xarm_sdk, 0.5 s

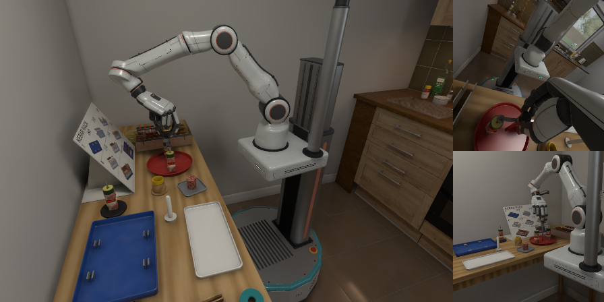R 518 -149 1023, -2 -1 -100, -88 48 1, 20, tips 22 45 176, 34 87 178, 9 87 178, -14 61 80, -31 59 72. Base. Camera 679 871 1481, -36 -80 -48, -91 41 0
arm.set_servo_cartesian([518.2, -149.1, 1023.0, 179.3, -0.7, -118.4])
arm.set_gripper_position(128)
arm.move_thumb(22.4, 45.1, 176.4)
arm.move_index(34.3, 86.5, 178.2)
arm.move_middle(8.5, 87.2, 177.8)
arm.move_ring(-14.2, 61.1, 79.6)
arm.move_little(-31.1, 59.1, 72.4)
base.move(0.0, 0.0, 0.0)

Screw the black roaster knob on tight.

arm.set_servo_cartesian([518.3, -146.9, 1024.4, 179.4, 0.1, -136.2])
arm.set_gripper_position(152)
arm.move_thumb(22.3, 42.6, 176.9)
arm.move_index(34.5, 87.7, 178.4)
arm.move_middle(8.9, 89.7, 178.4)
arm.move_ring(-14.4, 61.5, 79.3)
arm.move_little(-30.4, 58.7, 72.4)
base.move(0.0, 0.1, 0.0)
